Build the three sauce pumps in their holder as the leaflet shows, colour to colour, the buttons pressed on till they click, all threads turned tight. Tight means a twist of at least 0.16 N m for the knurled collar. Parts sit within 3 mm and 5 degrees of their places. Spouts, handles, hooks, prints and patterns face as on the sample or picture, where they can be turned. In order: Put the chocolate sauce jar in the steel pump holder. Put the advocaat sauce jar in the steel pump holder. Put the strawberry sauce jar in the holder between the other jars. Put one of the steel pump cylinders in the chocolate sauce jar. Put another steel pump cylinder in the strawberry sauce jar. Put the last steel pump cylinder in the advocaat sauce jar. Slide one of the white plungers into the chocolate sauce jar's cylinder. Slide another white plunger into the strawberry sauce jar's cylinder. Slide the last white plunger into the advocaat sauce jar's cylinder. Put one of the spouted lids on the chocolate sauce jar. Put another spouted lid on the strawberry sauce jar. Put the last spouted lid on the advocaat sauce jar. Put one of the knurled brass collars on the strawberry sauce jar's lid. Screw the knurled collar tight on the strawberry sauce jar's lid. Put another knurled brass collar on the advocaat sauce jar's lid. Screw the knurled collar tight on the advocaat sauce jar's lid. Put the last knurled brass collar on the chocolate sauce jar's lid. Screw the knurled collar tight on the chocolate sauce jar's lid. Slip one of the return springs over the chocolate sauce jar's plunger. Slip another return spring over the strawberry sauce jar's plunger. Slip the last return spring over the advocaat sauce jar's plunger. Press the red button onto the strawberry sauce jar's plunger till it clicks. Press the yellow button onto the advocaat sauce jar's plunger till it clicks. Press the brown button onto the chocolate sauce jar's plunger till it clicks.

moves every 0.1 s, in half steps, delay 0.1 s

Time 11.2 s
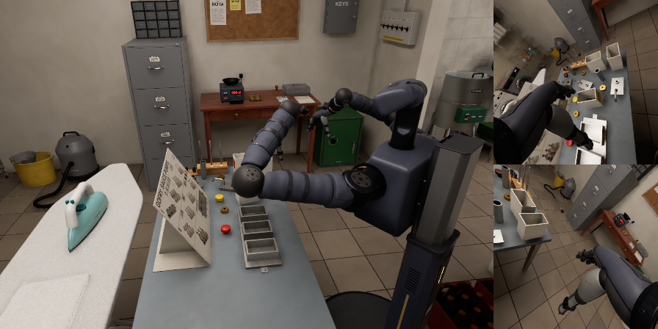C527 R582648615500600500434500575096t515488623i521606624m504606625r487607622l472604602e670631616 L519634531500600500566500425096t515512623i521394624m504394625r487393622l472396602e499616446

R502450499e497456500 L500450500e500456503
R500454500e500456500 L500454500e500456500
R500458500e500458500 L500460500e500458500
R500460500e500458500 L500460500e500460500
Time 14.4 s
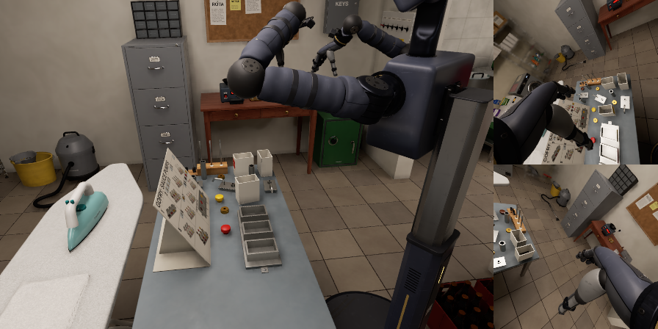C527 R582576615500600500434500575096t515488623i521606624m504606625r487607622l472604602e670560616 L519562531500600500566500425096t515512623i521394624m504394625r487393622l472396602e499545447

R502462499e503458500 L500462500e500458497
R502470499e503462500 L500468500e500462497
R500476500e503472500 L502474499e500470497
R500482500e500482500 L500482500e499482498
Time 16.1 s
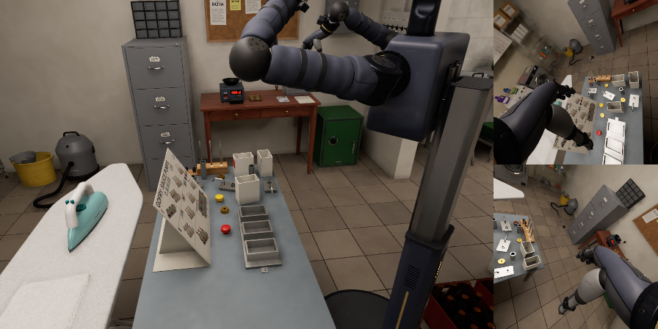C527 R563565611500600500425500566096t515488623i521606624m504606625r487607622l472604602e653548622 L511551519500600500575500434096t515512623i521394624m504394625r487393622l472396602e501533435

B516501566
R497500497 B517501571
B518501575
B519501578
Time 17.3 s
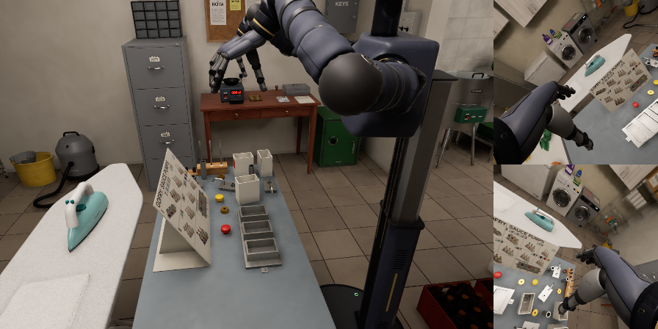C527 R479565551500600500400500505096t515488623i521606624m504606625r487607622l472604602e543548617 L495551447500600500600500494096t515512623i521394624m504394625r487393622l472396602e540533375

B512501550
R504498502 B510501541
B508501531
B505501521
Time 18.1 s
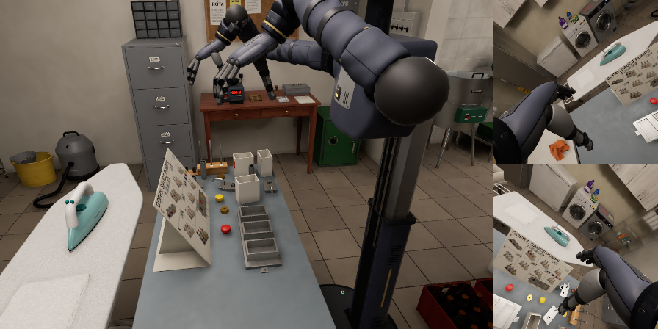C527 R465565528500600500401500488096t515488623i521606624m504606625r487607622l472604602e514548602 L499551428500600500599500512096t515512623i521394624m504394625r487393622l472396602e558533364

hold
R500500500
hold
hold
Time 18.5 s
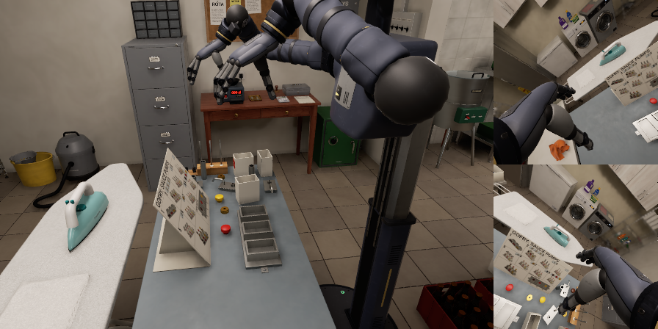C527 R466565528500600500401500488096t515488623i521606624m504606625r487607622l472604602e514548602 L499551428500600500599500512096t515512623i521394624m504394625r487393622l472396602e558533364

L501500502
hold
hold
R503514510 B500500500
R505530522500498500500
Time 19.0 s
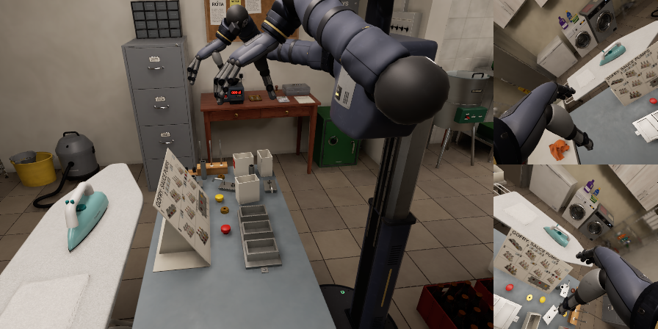C527 R466565528500600500401500488096t515488623i521606624m504606625r487607622l472604602e514548602 L499551429500600500599500512096t515512623i521394624m504394625r487393622l472396602e558533364

R510554541500490500500
R515576560500480500500
R518590570500468500500
R521594573500458500500
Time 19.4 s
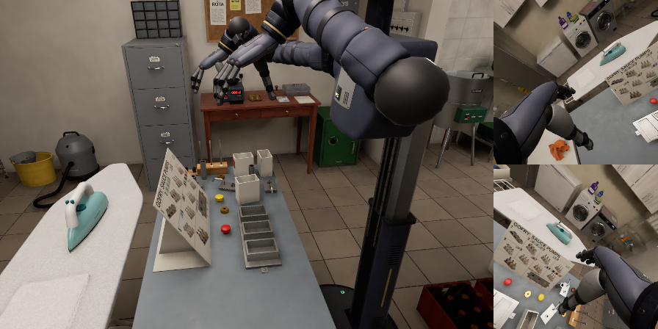C527 R467576536500600500402500480096t515488623i521606624m504606625r487607622l472604602e523554611 L499552428500600500599500512096t515512623i521394624m504394625r487393622l472396602e558533364

R521594571500452500500
R523594566499450498500
R521594565498448501500
R524596565498446501500
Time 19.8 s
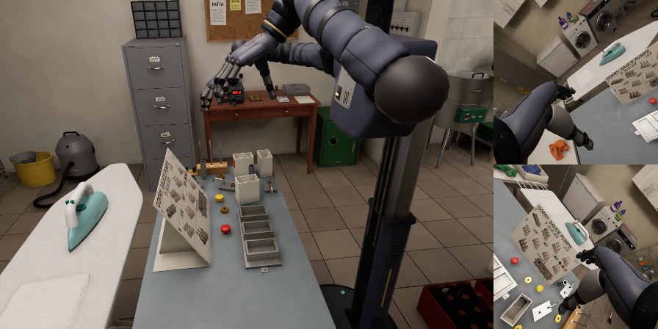C527 R472597552501600500414501448096t515488623i521606624m504606625r487607622l472604602e544558625 L499551429500600500599500512096t515512623i521394624m504394625r487393622l472396602e558533364

R527596566500444500500
R531594565500444500500
R537592565501442502500
R543590566501442502500
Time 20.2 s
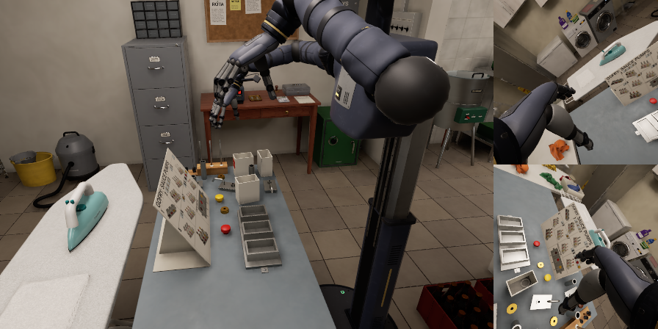C527 R478618566501600500442500418096t515488623i521606624m504606625r487607622l472604602e556557629 L499551429500600500599500512096t515512623i521394624m504394625r487393622l472396602e558533364

R548586566500444500500
R553582565500446500500
R557578567500448500500
R562574571500450500500
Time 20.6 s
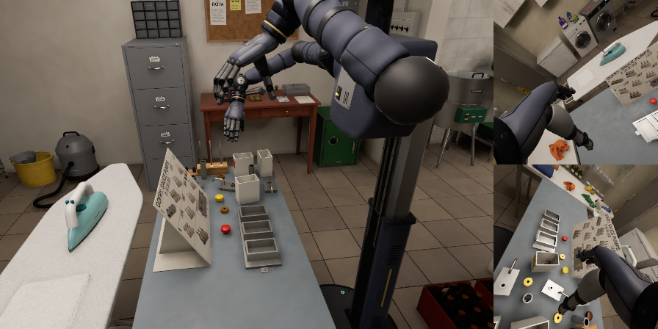C527 R489637580500600500480500402096t515488623i521606624m504606625r487607622l472604602e558558629 L499551429500600500599500512096t515512623i521394624m504394625r487393622l472396602e558533364

R562570574500452500500
R563568575500458500500
R565566574500474500500
R565564574501488502500
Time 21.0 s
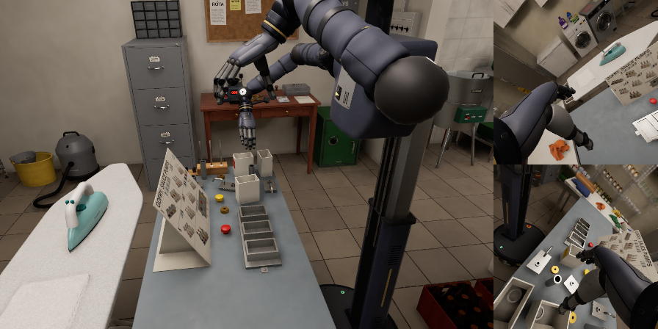C527 R502653596501600500514500401096t515488623i521606624m504606625r487607622l472604602e558560629 L499551429500600500599500512096t515512623i521394624m504394625r487393622l472396602e558533364

R565560574
R561556569
R544542552
R526526533
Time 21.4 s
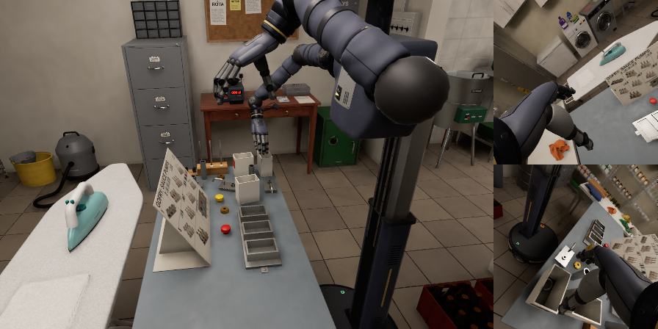C527 R516666612500600500519500402096t515488623i521606624m504606625r487607622l472604602e561561630 L499551429500600500599500512096t515512623i521394624m504394625r487393622l472396602e558533364

R513512516
hold
hold
hold
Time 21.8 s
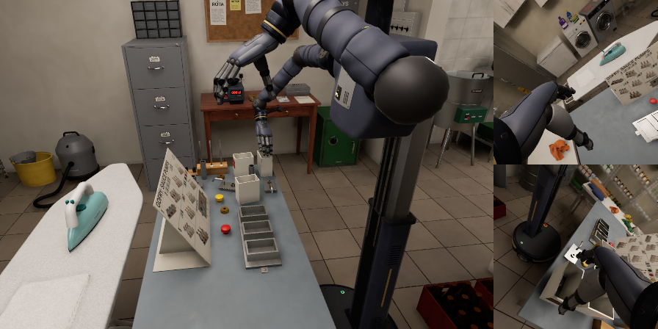C527 R520670617500600500519500402096t515488623i521606624m504606625r487607622l472604602e561562630 L499551429500600500599500512096t515512623i521394624m504394625r487393622l472396602e558533364

R499512498
R497526500500498500500e482516494
R499532498
R497528500
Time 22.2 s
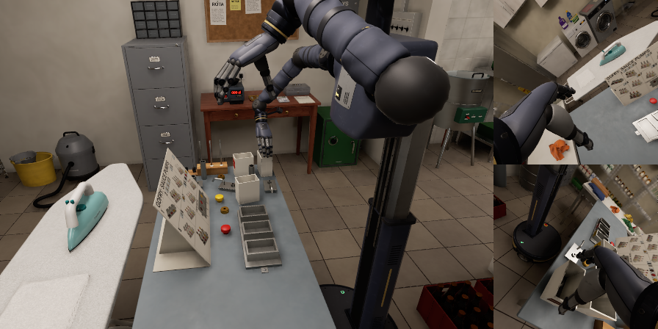C527 R520672616500600500520500402096t515488623i521606624m504606625r487607622l472604602e559564629 L499551429500600500599500512096t515512623i521394624m504394625r487393622l472396602e558533364

R502522499
R502514499
hold
hold
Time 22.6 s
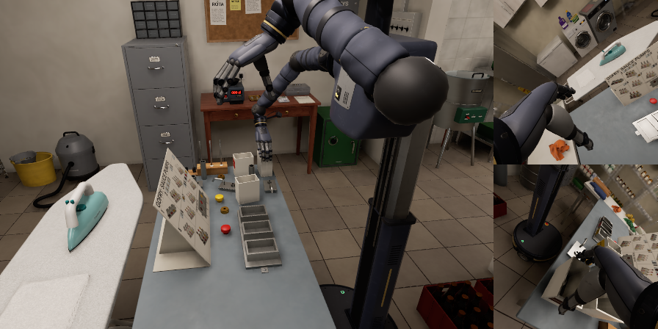C527 R519677616500600500520500402096t515488623i521606624m504606625r487607622l472604602e557568628 L499551429500600500599500512096t515512623i521394624m504394625r487393622l472396602e558533364

hold
hold
Rt500508501i500492501m500492500r500492500l500494503
R500500500t500512501i500488501m500488500r500488500l500491505
Rt500507501i500491501m500488500r500488500
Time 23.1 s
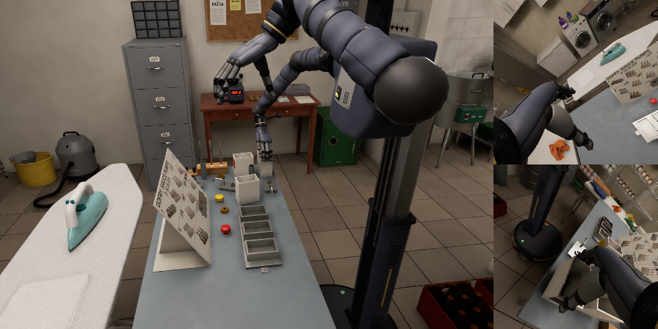C527 R519677616500600500520500402095t515492624i521601625m504602625r488602622l472601604e557568628 L499551429500600500599500512096t515512623i521394624m504394625r487393622l472396602e558533364

Rt500508502i500498501m500502500r500499500l500498501
Rt500524504i500492503m500500501r500498500
Rt500540502i499484503m500496501r500496501
R500496500t500540501i499479503m500491501
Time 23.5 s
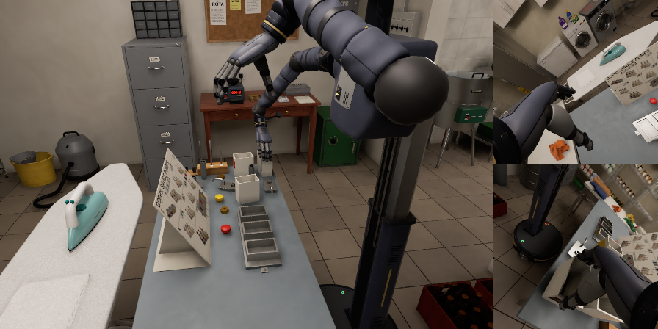C527 R520677616500600500520500402091t516495625i521601625m504601626r487600621l472597606e557568628 L499551429500600500599500512096t515512623i521394624m504394625r487393622l472396602e558533364

R499494498t500538499i499477502m500490500
R499478498i500476502r501493501
R502458499
R502434490
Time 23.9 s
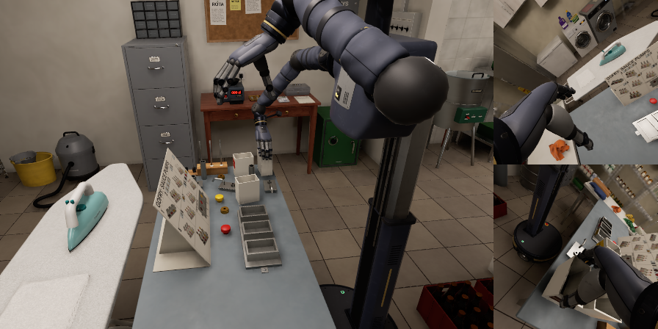C527 R519674616500600500520500402089t516496625i521600625m504600626r487600621l472597606e558566628 L499551429500600500599500512096t515512623i521394624m504394625r487393622l472396602e558533364

R503410475
R504402453
R504408432
R504428409
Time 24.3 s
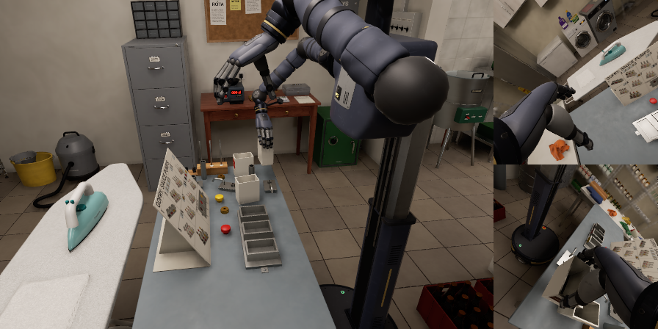C527 R520656609500600500521501402089t516496625i521600625m504600626r487600621l472597606e565554631 L499551429500600500599500512096t515512623i521394624m504394625r487393622l472396602e558533364

R501448396
R499464388499506498500
R496476383499518498500t499537500i500478503
R490484382498530501500
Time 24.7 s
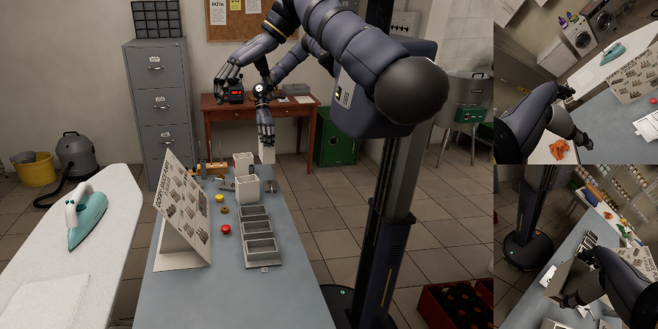C527 R520645586500600501517501401089t516496625i521600625m504600626r487600621l472597606e569548632 L499551429500600500599500512096t515512623i521394624m504394625r487393622l472396602e558533364

R484488382498538501500
R479492388499542498500
R477494398499542498500
R473494406498540501500
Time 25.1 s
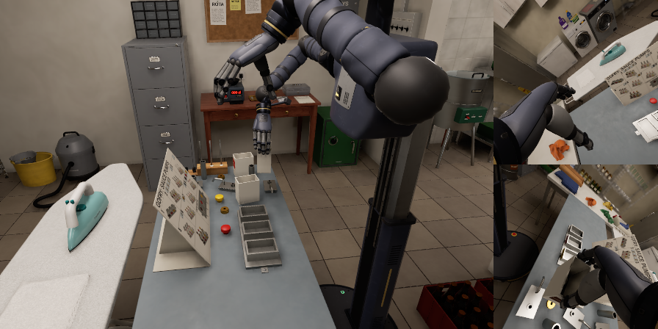C527 R516643561500600501489501401089t515496625i521600625m504600626r488600621l472597606e565552631 L499551429500600500599500512096t515512623i521394624m504394625r487393622l472396602e558533364

R475496412498540501500
R476498416500540500500
R479500417500540500500
R481504410498542501500
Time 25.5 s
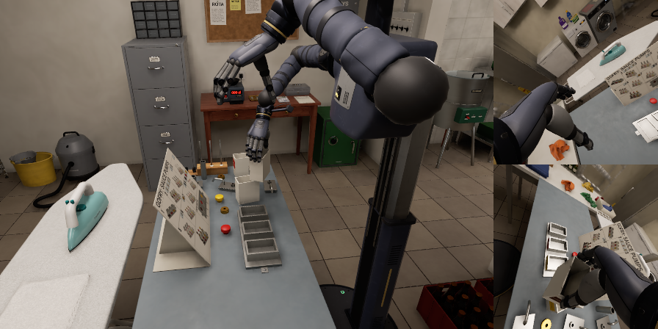C527 R511642542501600501461501408089t515496625i521600626m504600626r488600621l472597606e557563629 L499551429500600500599500512096t515512623i521394624m504394625r487393622l472396602e558533364

R482506404498546501500
R483510396500550500500
R487512388501554502500
R493516383500554503500
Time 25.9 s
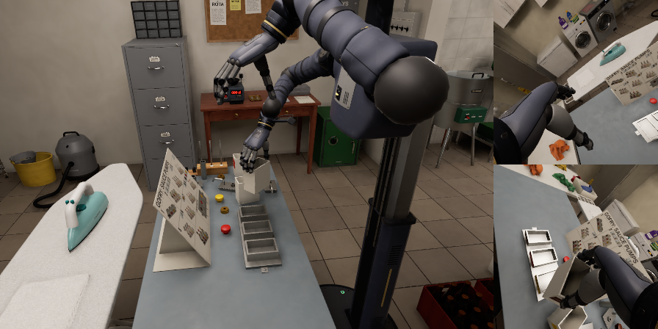C527 R507644521501600500432501427089t515496625i521600626m504600626r488600621l472597606e546584618 L499551429500600500599500512096t515512623i521394624m504394625r487393622l472396602e558533364

R497518382500554503500
R503522382500552500500e474610346
R506524383502548499500e484588340
R507528384503544500500e497570340
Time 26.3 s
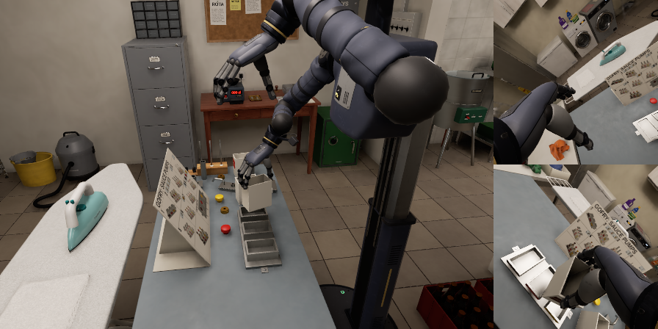C527 R507649495500600499409500459089t515496625i521600626m504600626r488600621l472597606e538611590 L499551429500600500599500512096t515512623i521394624m504394625r487393622l472396602e558533364

R510532384501542502500e510554346
R512536390501530502500t501537500i499478502m501491500e513536363
R514540399500518500500e515520388
R510538430e512510429
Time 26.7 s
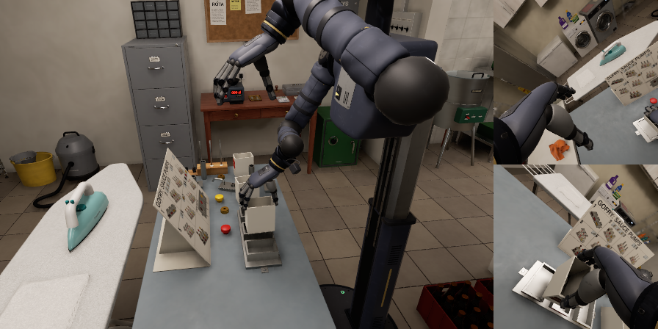C527 R508656470500600500401500484089t515496625i521600625m504600626r488600621l472597606e539623557 L499552428500600500599500512096t515512623i521394624m504394625r487393622l472396602e558533364

R505534465498502501500e511504468
R501522492e507502492
R500508500e502500499
hold
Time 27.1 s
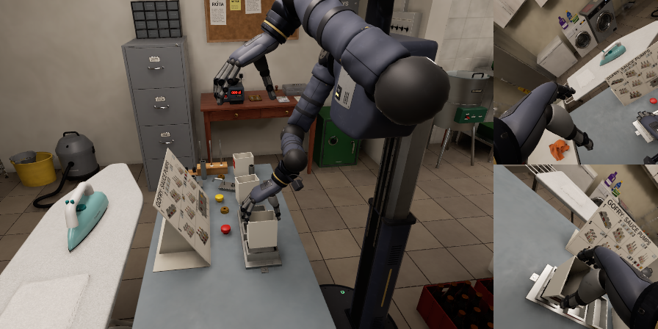C527 R509662463500600500401500487089t515496625i521600625m504600625r488600621l472597606e542625547 L499551428500600500599500512096t515512623i521394624m504394625r487393622l472396602e558533364

hold
R503502507493500503500
R504504515487500506500
R505506516485500507500
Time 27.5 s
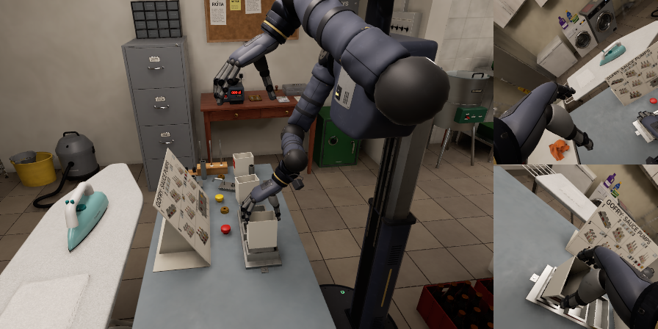C527 R510663464498600496401498487089t515496625i521600625m504600625r488600621l472597606e542625548 L499552428500600500599500512096t515512623i521394624m504394625r487393622l472396602e558533364

R504506515488500507500t502537500m500491500r500493501
R504508512491500505500
R503508507494500502500
R503508503
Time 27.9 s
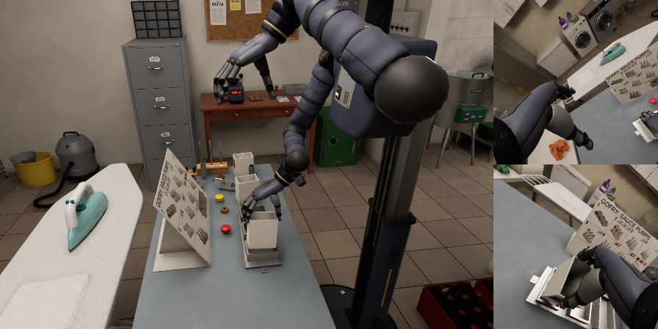C527 R510664466494599488401493487089t516496625i521600625m504600625r487599622l472597606e545626555 L499551429500600500599500512096t515512623i521394624m504394625r487393622l472396602e558533364

R501508502
R503506503
R503504503504500499500
R500506497510500497500
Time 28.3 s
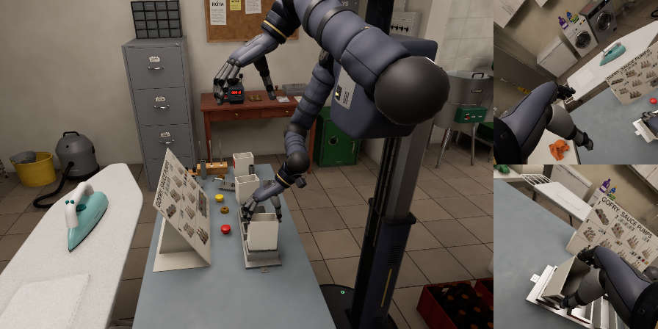C527 R511666467494599488401493487089t516496625i521600625m504600625r487599622l472597606e546626557 L499551428500600500599500512096t515512623i521394624m504394625r487393622l472396602e558533364

R497508490513500494500
R496512485515500493500
R495514484514500492500t500536500
R496514488509502495500
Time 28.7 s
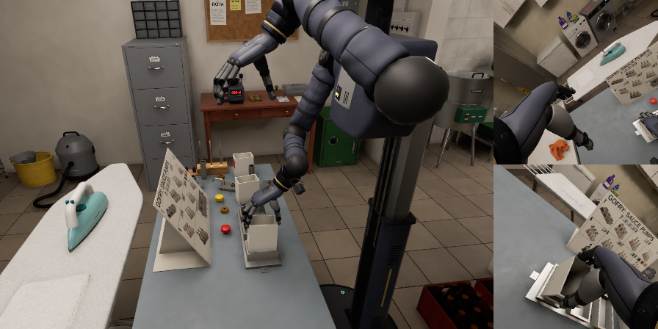C527 R510668465498600498401497486089t516496625i521600625m504600625r487600622l472597606e544626551 L499551428500600500599500512096t515512623i521394624m504394625r487393622l472396602e558533364

R498516494505502496500
R497516497
R499518498502500499500
R499516498
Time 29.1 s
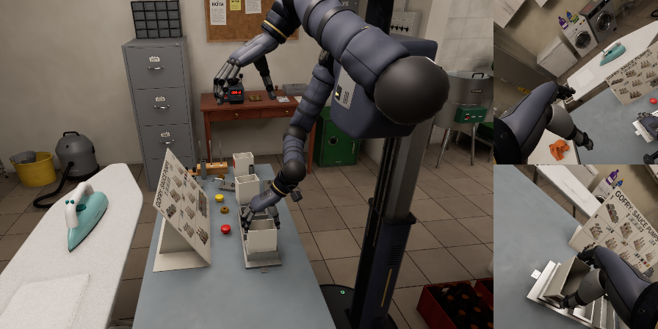C527 R509672463500600501401500487089t516496625i521600625m504600625r487599622l472597606e544626547 L499551429500600500599500512096t515512623i521394624m504394625r487393622l472396602e558533364

R500512500e496498501
R500506500
R500504500
hold
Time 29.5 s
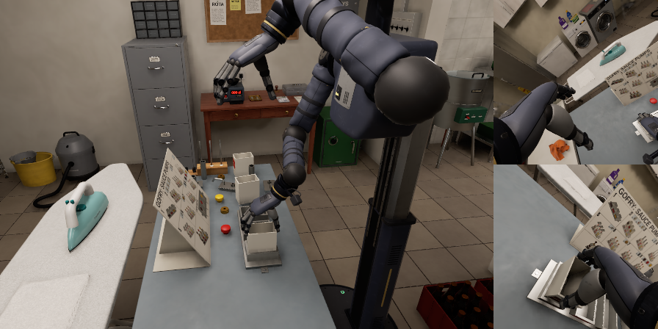C527 R509674463500600501401500487089t516496625i521600625m504600625r487599622l472597606e544626547 L499551428500600500599500512096t515512623i521394624m504394625r487393622l472396602e558533364

Rt499536500r501493501
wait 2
Rt499518502i500489502m500495501r500496501
Rt501500500i500500501m500499500r499500500
Rt501499500i500502500m500502500r500502500l500501499
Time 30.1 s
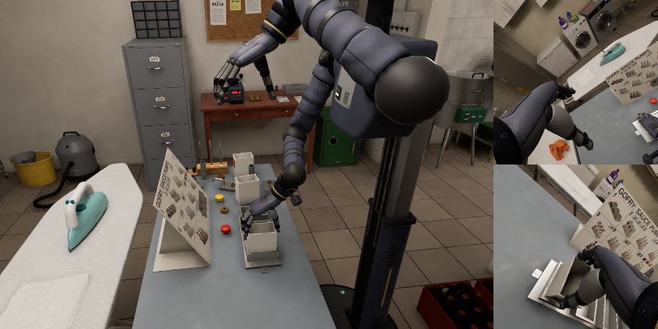C527 R509674463500600501401500487090t515495625i521600625m504600625r488600622l472597606e544626547 L499551428500600500599500512096t515512623i521394624m504394625r487393622l472396602e558533364

Rt500498500i500502500m500503500r500503500l500502499
Rt500498500i500501500m500504500r500504500l500504498
R501502502t500497499i500503499m500505500r500505500l500505498
Rt500496499i500503499l500504498
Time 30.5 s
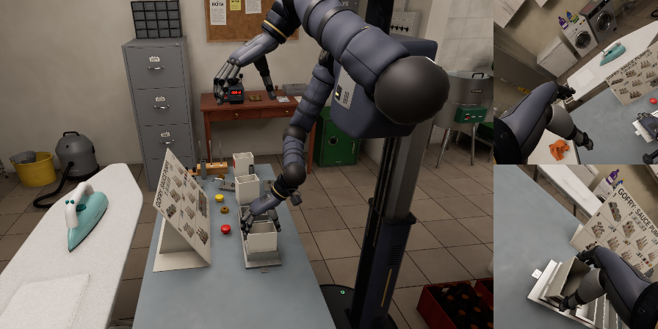C527 R509674463500600501401500487096t515491624i521603625m504603626r487603622l472599605e544626547 L499551429500600500599500512096t515512623i521394624m504394625r487393622l472396602e558533364

Ri500503499l500503498
Rt500498500i500501500
hold
hold
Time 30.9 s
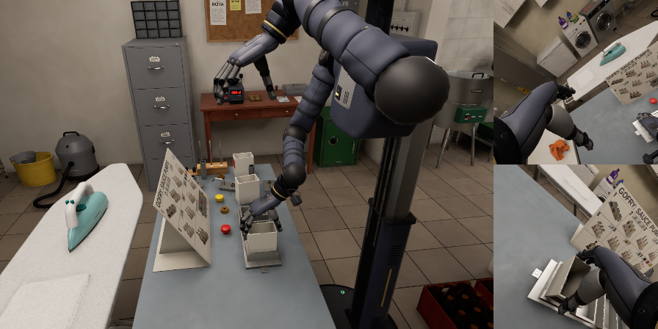C527 R509675463500600501401500487096t515487623i521607624m504606626r487607622l472603603e544626547 L499551428500600500599500512096t515512623i521394624m504394625r487393622l472396602e558533364

Rl500501500
hold
hold
hold
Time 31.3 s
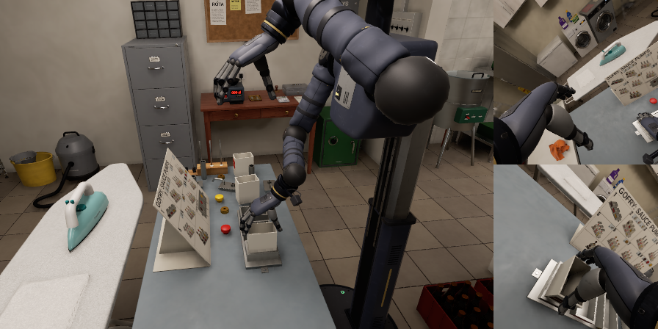C527 R509675463500600501401500487096t515487623i521606624m504606626r487607622l471605602e544626547 L499551428500600500599500512096t515512623i521394624m504394625r487393622l472396602e558533364

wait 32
Rt499505502i500498501m500499500r500499500l500499500
R500494500t499509502i500491502m500491500r500491500l501493504
R500484503500498500500i500490501m500488499r500488500l501492504
R499464511500492500500t500501501i500496501m500489500r500489500
R496446527498484501500t501514504i500498501m500502501r500501500l500499500
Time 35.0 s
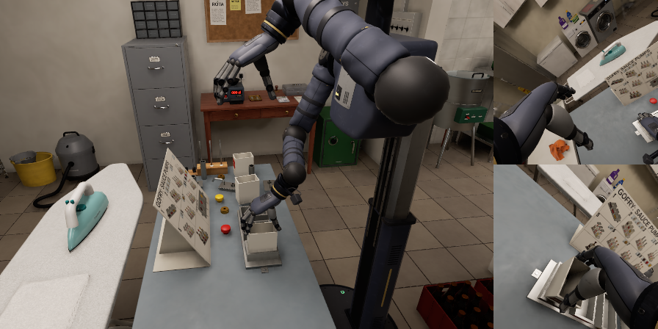C527 R509673463500600501401501487094t514491623i521600626m504599625r487599622l472599605e544626547 L499551428500600500599500512096t515512623i521394624m504394625r487393622l472396602e558533364

R491440562498468501500t500531505i500494502m500501501
R487448598500450500500t501541500i499481503m500493500r500495500l499502499e458460636
R486460617500440497500t501531497i499483502r500496500e460436661
R486470619500436497500t500479496i500507497m500497499r500496500l499500500e471418662
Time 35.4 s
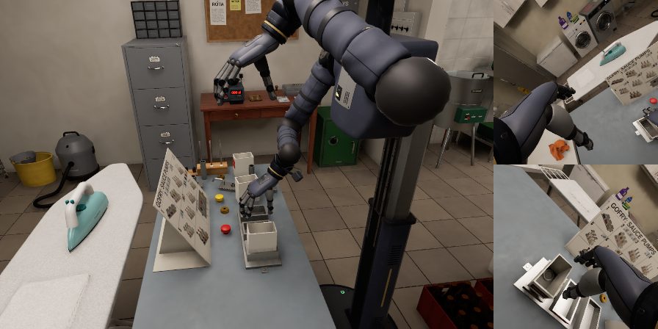C527 R507661476499600501407500464060t515519628i521589628m504596626r487597622l473594607e538621565 L499552428500600500599500512096t515512623i521394624m504394625r487393622l472396602e558533364

R486478614499436498500t499476499i501515497m500501500e485402653
R487486608499436498500t499480499i501506497m500496500r500494500l500497501
R492492570499456498500t500491499i500501498m500501500r500499500l500502499
R497498525i500500499m500501500r500501500
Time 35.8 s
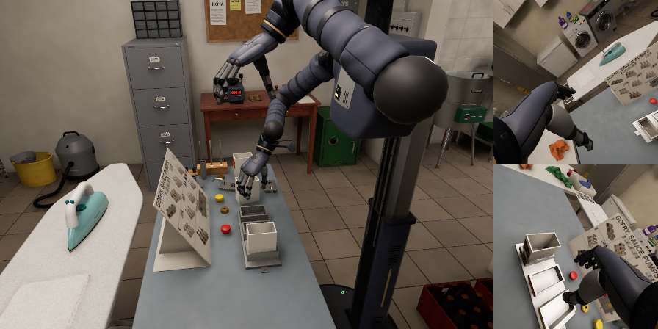C527 R504656501500600501434500425070t515507625i521592627m504591626r487592622l473591609e534601598 L499551429500600500599500512096t515512623i521394624m504394625r487393622l472396602e558533364

hold
R499500498500500500500
R497500525500484500500
R493502567502460499500
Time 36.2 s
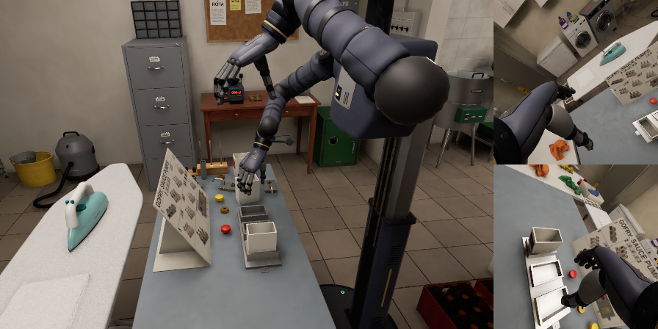C527 R504656504500600500440500420076t515501625i521592626m504592626r487593622l473591609e534597602 L499551428500600500599500512096t515512623i521394624m504394625r487393622l472396602e558533364

R489506588502450499500e496408559
R488510587499452498500e496414547
R487512580499456498500e501432533
R488516574500458500500e503450523
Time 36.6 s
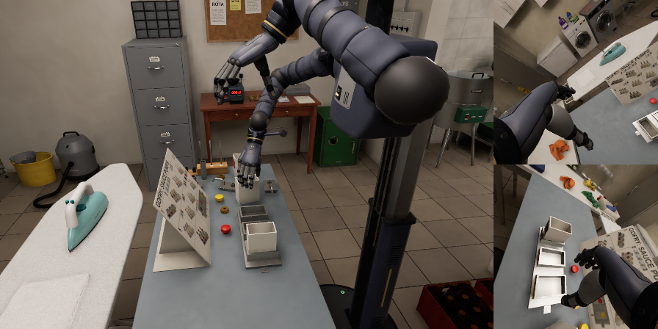C527 R503657520500600501469501405076t515501625i521592626m504592626r487593622l473591609e534581612 L499551429500600500599500512096t515512623i521394624m504394625r487393622l472396602e558533364

R489522573500458500500e508472517
R491524572500458500500
R491530582499454498500
R488540594499450498500
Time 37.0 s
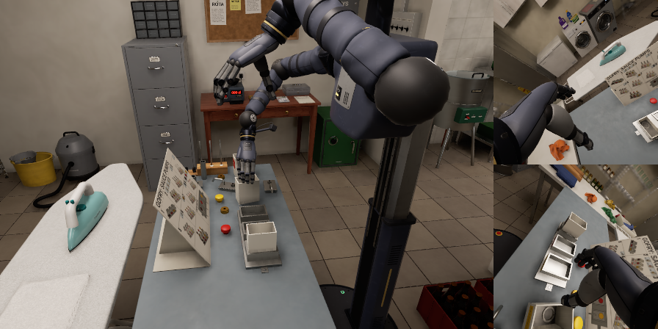C527 R500661536500600501499501400076t515501625i521592626m504592626r487593622l473591609e536574617 L499552428500600500599500512096t515512623i521394624m504394625r487393622l472396602e558533364

R490536583498458501500
R494526556498472501500
R497516531500484500500
hold
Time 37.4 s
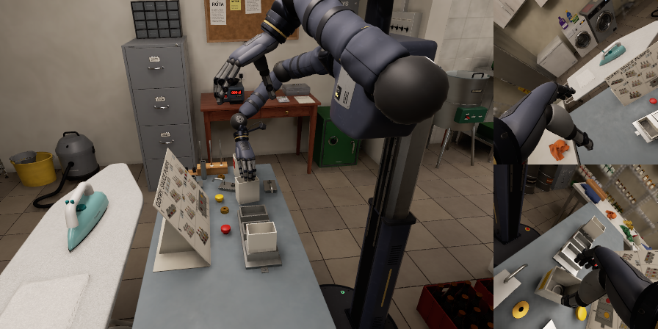C527 R498669553500600499528499404076t515501625i521592626m504592626r487593622l473591609e538577617 L499551429500600500599500512096t515512623i521394624m504394625r487393622l472396602e558533364

hold
hold
R500502500
R500512500
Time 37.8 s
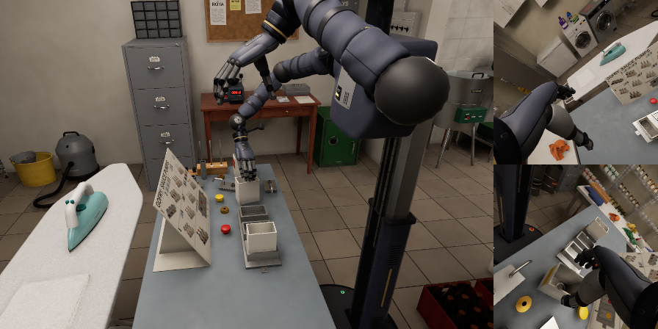C527 R498670554500600500531500405076t515501625i521592626m504592626r487593622l473591609e537577616 L499551428500600500599500512096t515512623i521394624m504394625r487393622l472396602e558533364

R500524500503498500500
R500532500
R500536500500500500500
R500534500
